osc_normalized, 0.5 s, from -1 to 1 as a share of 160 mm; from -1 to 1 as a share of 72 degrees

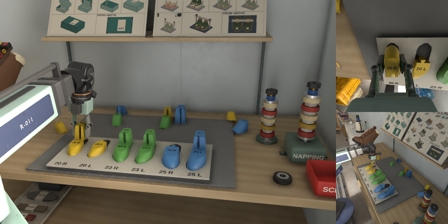R 476 312 68, -8 10 -99, 59 -80 -13, 35. Base. Camera 38 -641 532, 63 68 -37, 73 -68 -2

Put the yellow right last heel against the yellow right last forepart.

[-0.014, 0.009, -0.037, -0.068, -0.053, 0.003, 0.50, 0.000, 0.000, 0.000]
